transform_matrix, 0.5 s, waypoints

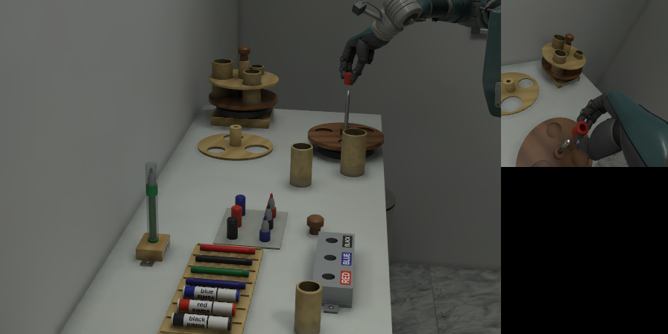R 497 -137 190, 16 21 -96, 79 -61 0, 15, tips 16 32 124, 24 63 125, 5 60 125, -10 43 56, -22 42 51. Base. Camera -294 1729 723, 46 -81 -36, -86 -50 2
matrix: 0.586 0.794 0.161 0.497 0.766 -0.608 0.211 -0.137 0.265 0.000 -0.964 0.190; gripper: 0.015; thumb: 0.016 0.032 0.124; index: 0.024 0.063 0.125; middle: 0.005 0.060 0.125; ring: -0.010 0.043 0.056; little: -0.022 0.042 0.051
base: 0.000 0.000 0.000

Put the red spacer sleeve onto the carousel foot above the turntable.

matrix: 0.589 0.794 0.151 0.493 0.772 -0.608 0.187 -0.124 0.240 0.006 -0.971 0.187; gripper: 0.000; thumb: 0.017 0.046 0.120; index: 0.022 0.054 0.123; middle: 0.005 0.053 0.122
